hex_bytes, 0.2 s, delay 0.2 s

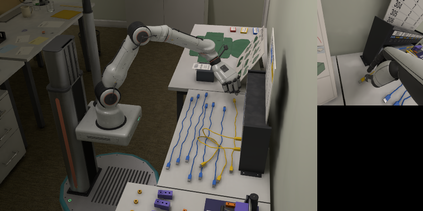R 392 1071 1747, 28 96 7, 50 -8 -86, 0, tips 22 51 176, 23 81 178, 9 62 105, -14 57 93, -30 55 84. Base. Camera 1144, -2 55 83, 100 3 0

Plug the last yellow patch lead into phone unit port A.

7FC7E382B7A987A9A8FBA800800800800800800800800800800800800800800800800800800
